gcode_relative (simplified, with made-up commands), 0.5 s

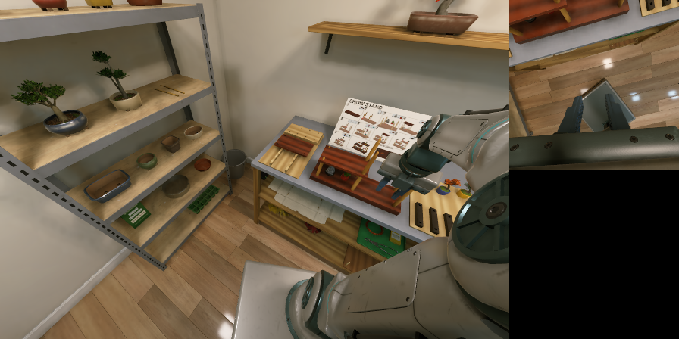R 363 -187 307, 15 -10 -98, -55 -83 0, 32. Base. Camera 3 162 721, 68 10 -73, 15 -99 0

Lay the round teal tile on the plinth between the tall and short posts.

G91 G1 X0.0 Y0.0 Z0.0 A0.0 B0.0 C-0.5 S32.0
M100 (base) 25.1 -3.3 -15.3
